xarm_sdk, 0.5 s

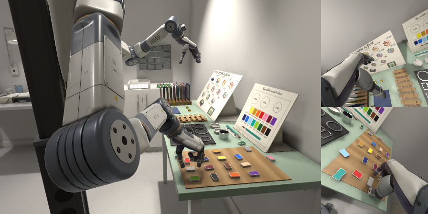R 313 -229 31, 0 0 -100, 96 -30 0, 25, tips 15 19 124, 15 75 125, 6 44 74, -10 40 66, -21 39 60. L 569 258 348, 0 0 -100, -100 0 0, 96, tips 15 12 123, 21 -106 124, 4 -106 125, -13 -107 122, -28 -104 102. Base. Camera 36 -726 398, 32 91 -28, 94 -34 -3
right.set_servo_cartesian([313.4, -229.2, 31.2, 179.9, 0.0, 72.8])
right.set_gripper_position(221)
right.move_thumb(15.3, 19.3, 124.2)
right.move_index(15.2, 74.8, 125.2)
right.move_middle(6.2, 43.6, 74.2)
right.move_ring(-10.1, 40.2, 66.1)
right.move_little(-21.4, 39.0, 59.6)
left.set_servo_cartesian([569.0, 257.8, 348.4, -180.0, 0.0, -90.0])
left.set_gripper_position(850)
left.move_thumb(15.0, 12.0, 123.1)
left.move_index(21.1, -105.6, 124.2)
left.move_middle(4.0, -106.2, 125.3)
left.move_ring(-12.6, -106.9, 121.5)
left.move_little(-28.2, -104.4, 102.2)
base.move(0.0, 0.0, 0.0)

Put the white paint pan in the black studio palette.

right.set_servo_cartesian([313.8, -229.7, 20.2, 179.6, 0.2, 72.4])
right.set_gripper_position(224)
right.move_thumb(15.4, 19.2, 124.2)
right.move_index(15.0, 75.0, 125.2)
right.move_middle(6.4, 43.7, 74.5)
right.move_ring(-10.2, 40.0, 66.3)
right.move_little(-20.8, 38.6, 59.4)
left.set_servo_cartesian([569.2, 257.8, 348.3, -180.0, 0.0, -90.0])
base.move(-0.1, 0.0, 0.0)
